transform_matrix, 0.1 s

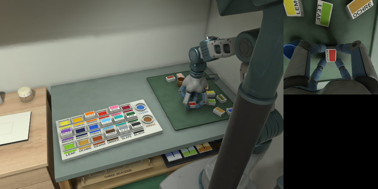R 471 -143 30, 0 0 -100, -47 88 0, 43, tips 0 -30 157, 31 0 157, 0 32 157, -30 0 157. Base. Camera -250 427 774, 72 -31 -62, -39 -92 0
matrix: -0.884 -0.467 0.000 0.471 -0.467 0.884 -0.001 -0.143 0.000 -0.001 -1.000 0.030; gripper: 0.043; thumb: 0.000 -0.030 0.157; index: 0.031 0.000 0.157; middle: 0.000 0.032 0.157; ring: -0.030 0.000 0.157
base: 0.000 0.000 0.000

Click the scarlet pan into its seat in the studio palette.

matrix: -0.894 -0.447 0.002 0.472 -0.447 0.894 -0.002 -0.140 -0.001 -0.002 -1.000 0.052; gripper: 0.028; thumb: 0.000 -0.020 0.153; index: 0.014 0.000 0.150; middle: 0.000 0.015 0.151; ring: -0.014 0.000 0.150
